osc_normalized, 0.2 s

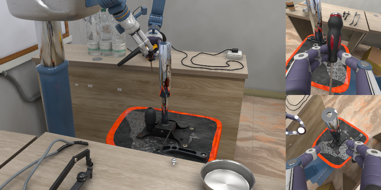R 463 -173 1066, 31 48 -82, 68 -71 -16, 60, tips 0 -39 145, 12 38 147, -12 38 147. L 415 57 954, 16 -84 -52, -97 -22 5, 17, tips 0 16 145, 12 -19 147, -12 -17 146. Camera 831 -1193 1364, -31 85 -42, 94 34 -2

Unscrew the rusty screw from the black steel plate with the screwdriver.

[-0.132, 0.130, -0.023, -0.006, -0.098, 0.370, 0.05, 0.000, 0.000, 0.000, 0.000, 0.000, 0.000, 0.000, 0.000, 0.000, -0.053, -0.148, 0.018, -0.020, -0.052, -0.069, 0.96, 0.000, 0.000, 0.000, 0.000, 0.000, 0.000, 0.000, 0.000, 0.000]
